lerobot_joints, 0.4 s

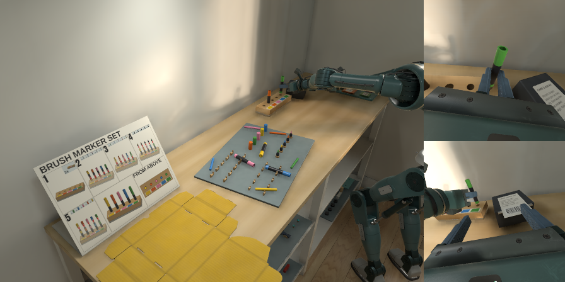R joints 78 -10 -113 43 -54 -14 -28, 661 209 109, 67 72 -18, 74 -68 0, 110. L joints 85 44 -113 73 8 -48 -71, 712 396 102, 86 38 -33, 40 -92 1, 16. Torso joints 354. Base. Camera -836 1265 795, 82 -23 -53, -27 -96 0
{"right_j1.pos": 78.0, "right_j2.pos": -10.2, "right_j3.pos": -112.5, "right_j4.pos": 43.0, "right_j5.pos": -53.7, "right_j6.pos": -13.6, "right_j7.pos": -27.6, "right_grip.pos": 100, "left_j1.pos": 85.4, "left_j2.pos": 43.7, "left_j3.pos": -113.2, "left_j4.pos": 72.8, "left_j5.pos": 8.2, "left_j6.pos": -48.3, "left_j7.pos": -71.5, "left_grip.pos": 14, "t1.pos": 354.2, "forward.pos": 0.0, "left.pos": 0.0, "turn_left.pos": 0.0}

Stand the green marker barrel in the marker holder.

{"right_j1.pos": 78.0, "right_j2.pos": -10.2, "right_j3.pos": -112.5, "right_j4.pos": 42.9, "right_j5.pos": -53.9, "right_j6.pos": -13.6, "right_j7.pos": -27.5, "right_grip.pos": 100, "left_j1.pos": 84.6, "left_j2.pos": 43.7, "left_j3.pos": -113.1, "left_j4.pos": 72.6, "left_j5.pos": 7.5, "left_j6.pos": -48.3, "left_j7.pos": -70.7, "left_grip.pos": 0, "t1.pos": 354.3, "forward.pos": -0.1, "left.pos": 0.2, "turn_left.pos": 0.0}
